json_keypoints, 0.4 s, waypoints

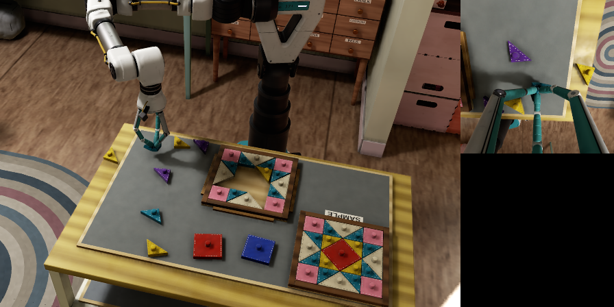R 364 -455 878, 0 0 -100, -74 -67 0, 4, tips 0 -7 199, 7 7 200, -8 4 200. Base. Camera 1578 -434 1992, -71 13 -69, 13 99 5
{"arm": {"points": [363.4, -455.6, 997.7, 372.7, -447.0, 877.8, 354.7, -463.3, 877.7], "thumb": [0.0, -6.7, 199.4], "index": [7.1, 6.7, 199.7], "middle": [-8.0, 4.5, 200.2]}, "base": [0.0, 0.0, 0.000]}

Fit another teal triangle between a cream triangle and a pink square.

{"arm": {"points": [459.1, -325.0, 1021.0, 469.7, -314.1, 901.0, 448.6, -334.7, 900.9], "thumb": [0.0, 8.1, 193.9], "index": [-10.4, -6.1, 191.3], "middle": [11.7, -6.6, 191.4]}, "base": [0.0, -0.1, 0.000]}
